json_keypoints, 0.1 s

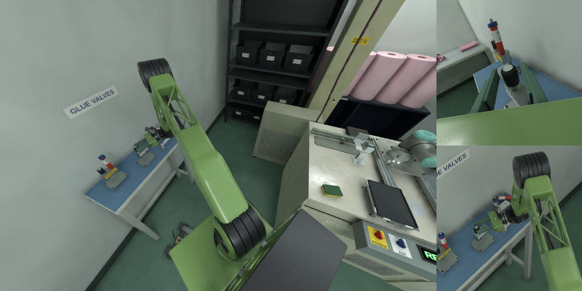R 863 129 156, 7 99 -14, 100 -7 0, 43. Base. Camera 1 142 877, 52 -45 -73, -65 -76 0
{"arm": {"points": [854.1, 11.0, 173.1, 831.8, 131.8, 155.9, 894.1, 127.1, 155.8]}, "base": [0.0, 0.0, 0.000]}

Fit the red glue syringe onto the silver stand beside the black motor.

{"arm": {"points": [853.3, -6.9, 179.7, 831.0, 113.8, 162.5, 893.4, 109.1, 162.4]}}
